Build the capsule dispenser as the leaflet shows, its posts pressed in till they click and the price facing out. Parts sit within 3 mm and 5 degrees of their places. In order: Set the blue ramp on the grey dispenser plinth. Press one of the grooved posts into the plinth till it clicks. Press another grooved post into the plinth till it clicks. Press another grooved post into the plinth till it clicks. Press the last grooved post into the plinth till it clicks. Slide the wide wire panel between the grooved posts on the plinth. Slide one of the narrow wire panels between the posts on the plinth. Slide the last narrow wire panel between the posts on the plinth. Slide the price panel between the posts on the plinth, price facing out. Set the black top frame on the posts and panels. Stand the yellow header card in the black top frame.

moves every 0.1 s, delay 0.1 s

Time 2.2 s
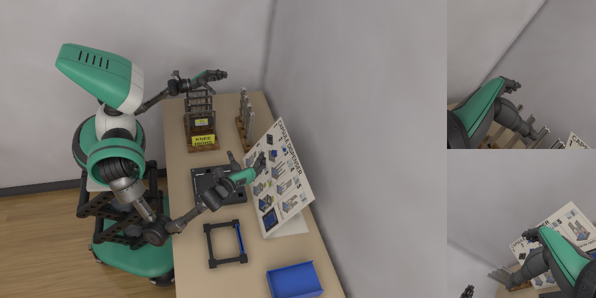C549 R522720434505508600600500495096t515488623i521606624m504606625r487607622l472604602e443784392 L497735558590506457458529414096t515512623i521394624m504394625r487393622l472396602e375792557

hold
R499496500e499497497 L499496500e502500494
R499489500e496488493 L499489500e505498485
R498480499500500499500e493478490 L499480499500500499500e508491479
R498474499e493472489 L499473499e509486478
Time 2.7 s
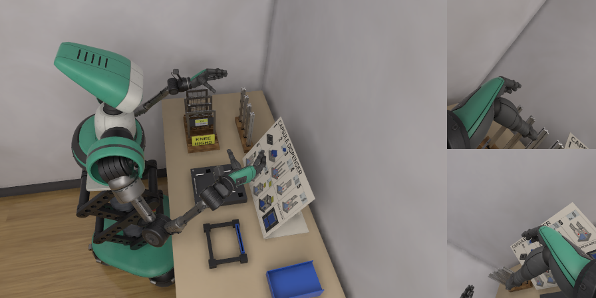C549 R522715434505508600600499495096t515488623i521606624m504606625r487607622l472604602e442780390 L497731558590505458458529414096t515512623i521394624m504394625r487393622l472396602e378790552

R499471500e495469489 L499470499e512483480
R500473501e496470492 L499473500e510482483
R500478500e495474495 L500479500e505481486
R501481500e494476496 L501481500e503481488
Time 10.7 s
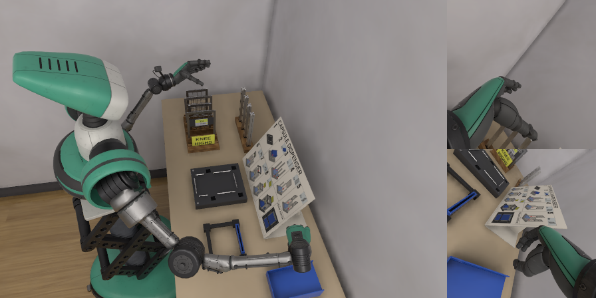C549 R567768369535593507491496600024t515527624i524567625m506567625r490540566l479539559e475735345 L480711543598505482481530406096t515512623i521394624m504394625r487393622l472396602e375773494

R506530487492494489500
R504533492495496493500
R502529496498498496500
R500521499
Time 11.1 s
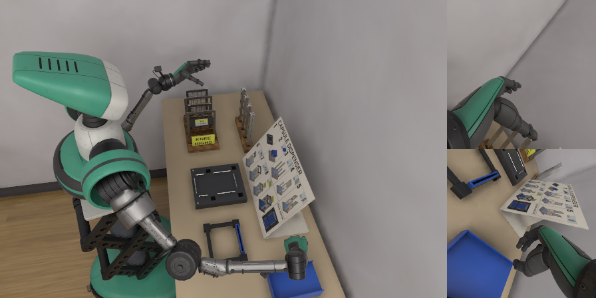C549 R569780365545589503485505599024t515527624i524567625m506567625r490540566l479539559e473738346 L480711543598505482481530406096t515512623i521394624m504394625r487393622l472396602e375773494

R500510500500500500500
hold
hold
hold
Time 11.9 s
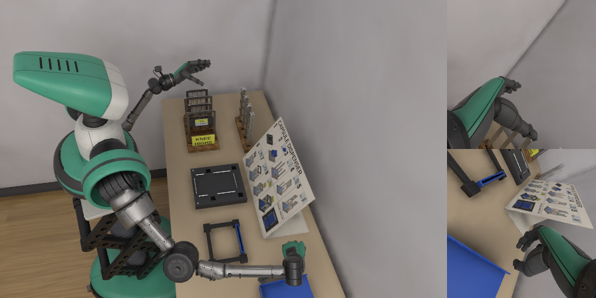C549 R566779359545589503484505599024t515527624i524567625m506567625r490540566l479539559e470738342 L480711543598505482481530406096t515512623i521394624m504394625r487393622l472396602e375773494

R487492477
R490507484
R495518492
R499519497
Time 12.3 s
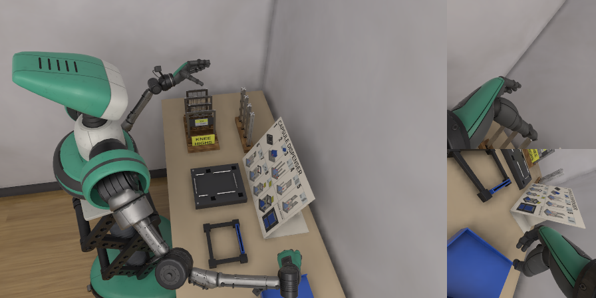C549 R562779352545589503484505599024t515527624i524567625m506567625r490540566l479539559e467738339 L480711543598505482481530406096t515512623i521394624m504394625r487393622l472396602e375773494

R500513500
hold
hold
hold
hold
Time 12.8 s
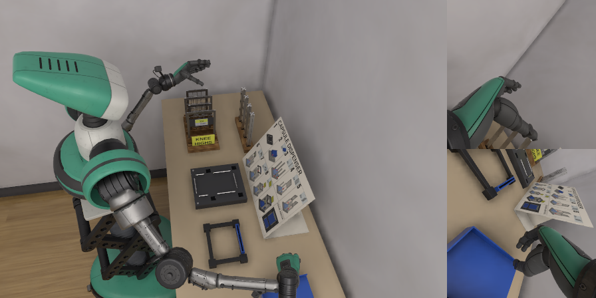C549 R562783352545589503484505599024t515527624i524567625m506567625r490540566l479539559e467739339 L480711543598505482481530406096t515512623i521394624m504394625r487393622l472396602e375773494

R498506497
R496513495500500499500
R497519496501500499500
R499519498t500503500i500497500m500498500
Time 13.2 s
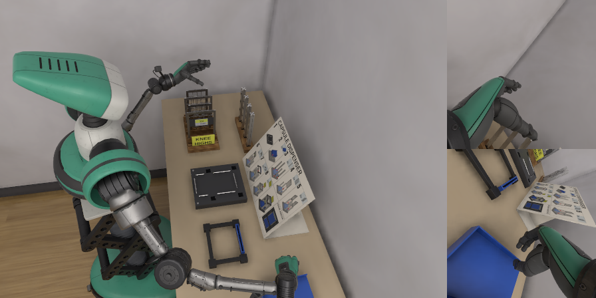C549 R561787351546589503484504599024t515527624i524567625m506567625r490540566l479539559e466740340 L480711543598505482481530406096t515512623i521394624m504394625r487393622l472396602e375773494

R499518500t500505500i500495500m500495500
R500514500t500505500i500495500
R500508500t500505500i500494500m500495500
Rt500505500i500494500m500495500
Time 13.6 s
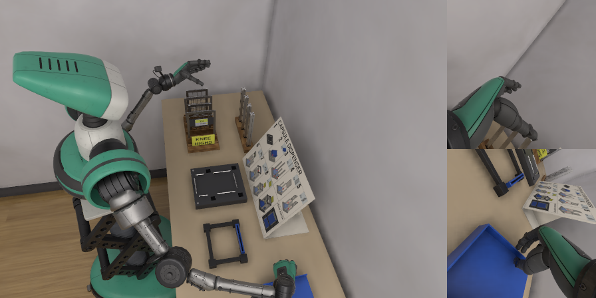C549 R561793351545589504484504599013t515533624i524561626m506561625r490540566l479539559e466741341 L480711543598505482481530406096t515512623i521394624m504394625r487393622l472396602e375773494

Rt500504500i500494500m500495500
Rt500505500i500494500m500495500
R500500501t500505500i500497500m500495500
Rt500505500i500500499m500495500
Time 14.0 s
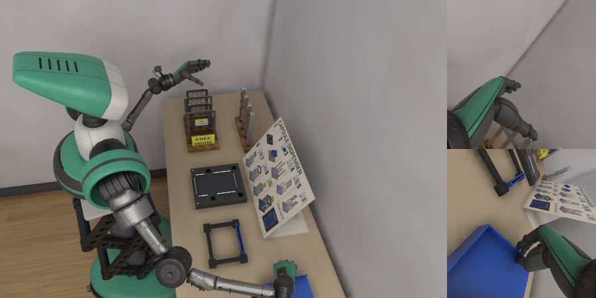C549 R561793351546589504484504599002t515538625i524554626m507555625r490540566l479539559e466741341 L480711543598505482481530406096t515512623i521394624m504394625r487393622l472396602e375773494

R500500500t500501499i500498499m500499500
Rt502522490i497487495m499491494r500501498l500500499
Rt506541475i494477489m498481487r500500497l500500497
Rt509551461i492472484m497475482r500500497
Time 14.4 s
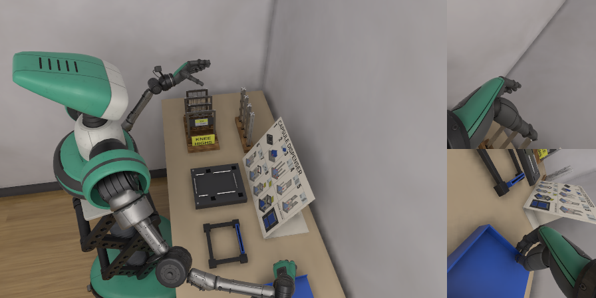C549 R561793351545589504484504599000t515541624i524552625m506553624r490540564l479539558e466741341 L480711543598505482481530406096t515512623i521394624m504394625r487393622l472396602e375773494

R500498500r500500497l501501497
R500489500i492472484r500500497
R500476500r500500497l501501498
R500461500t509549462i492472483r500500497l500500498
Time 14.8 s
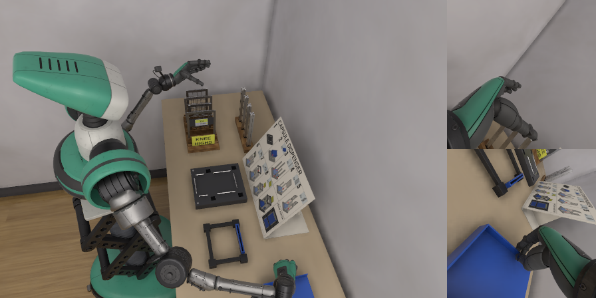C549 R561789351545589504484504599000t515541623i524553626m506552624r491540561l479540555e466741340 L480711543598505482481530406096t515512623i521394624m504394625r487393622l472396602e375773494

R499451501
R495447507i492471483r500501497l500500498
R490450516e492491487
R483461529
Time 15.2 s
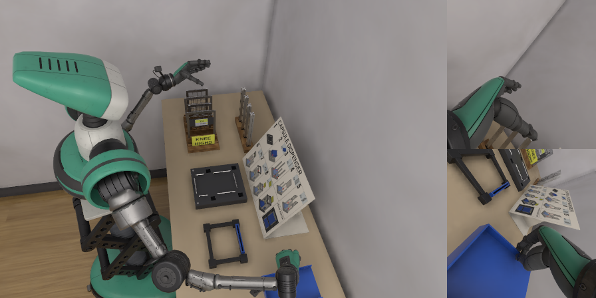C549 R559769354546589504484504599000t515541623i524552625m506552624r491541557l479540552e464737335 L480711543598505482481530406096t515512623i521394624m504394625r487393622l472396602e375772494

R478473540m497476484r499501499l500501499
R474485547500500500500
R473491549
R473496549i492471482r500502499
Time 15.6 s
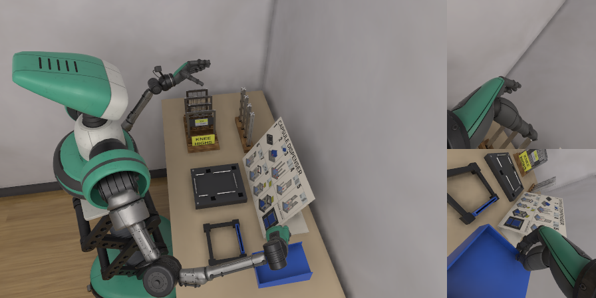C549 R550761372546589503484505599000t515541623i524552626m507552624r490542557l478541551e457741334 L480711543598505482481530406096t515512623i521394624m504394625r487393622l472396602e375772493

R473498550500500500500
R472499550
R473499550
R473500550
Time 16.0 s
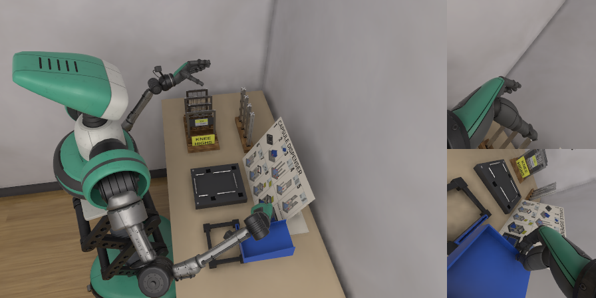C549 R538761392546589503484505599000t515541623i524552625m507552624r490543556l478541551e453745335 L480711543598505482481530406096t515512623i521394624m504394625r487393622l472396602e375772493

R473500550
R472499550
R472499550
R473499550
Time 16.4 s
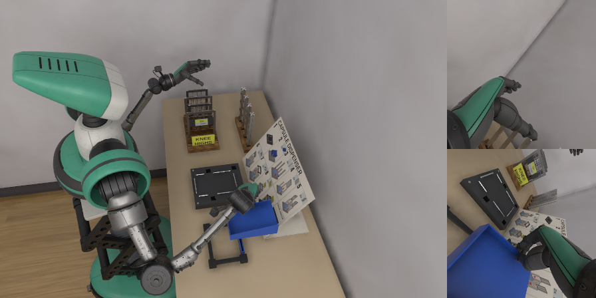C549 R527761413546589503484505599000t515541623i524552625m507552624r490543556l478541551e454748339 L480711543598505482481530406096t515512623i521394624m504394625r487393622l472396602e375772493

R473499550e511510518
R473499550e512512523
R473499550e512512526
R473499550e512511529
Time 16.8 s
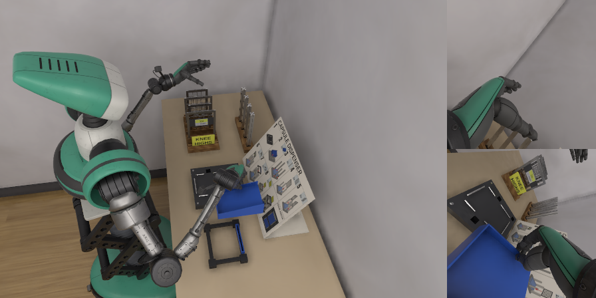C549 R516761434546589503484505599000t515541623i524552625m507552624r490543556l478541551e459752347 L480711543598505482481530406096t515512623i521394624m504394625r487393622l472396602e375773493

R472500550e512513534
R472500550
R473501549500501500500
R474509547
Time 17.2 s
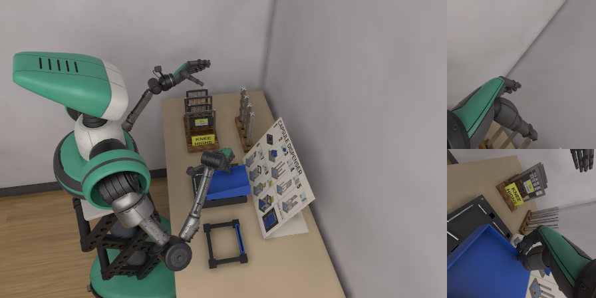C549 R505761455546589503485505599000t515541623i524552625m507552624r490543556l478541551e464757362 L480711543598505482481530406096t515512623i521394624m504394625r487393622l472396602e375773493

R476520543
R482533533t509549463m497477485
R488541522
R494538510e482510498
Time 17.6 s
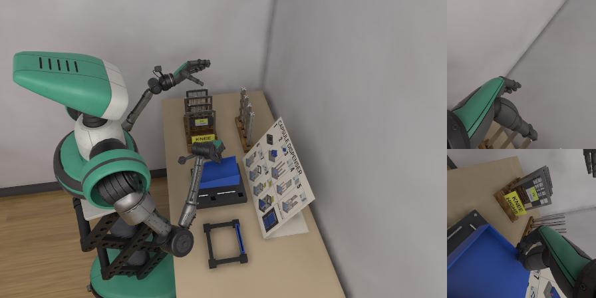C549 R497774469546589502485505599000t515541623i524552625m507552624r490543556l478541551e461762371 L480711544598505482481530406096t515512623i521394624m504394625r487393622l472396602e375773494

R498528502
R500515499
hold
hold
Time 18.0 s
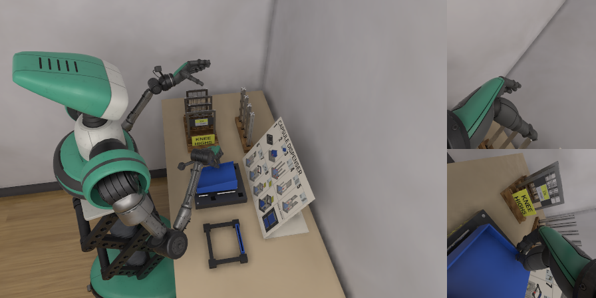C549 R496781470546589503485505599000t515541623i524552625m507552624r490543556l478541551e457763370 L480711543598505482481530406096t515512623i521394624m504394625r487393622l472396602e375772493

hold
hold
Ri492470481
R500500500500499501500
R499501500
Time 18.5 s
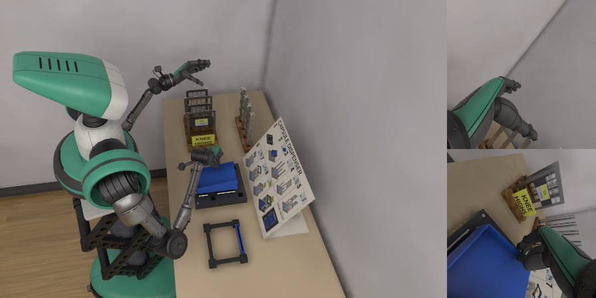C549 R496781470546589503485505599000t515541623i524552625m507552624r490543556l478541551e457763370 L480711543598505482481530406096t515512623i521394624m504394625r487393622l472396602e375772494

R499501500501499501500
R499501500501499501500
R500501499501499501500
R500501499500499502500
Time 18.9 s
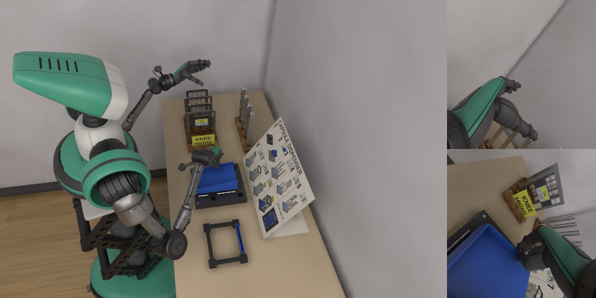C549 R496782470544590505483503599000t515541623i523552625m507552624r490543556l478541551e457763369 L480711543598505482481530406096t515512623i521394624m504394625r487393622l472396602e375772494

R499501500500499502500
R499501500500499501500
R499502500
R500503500500499501500
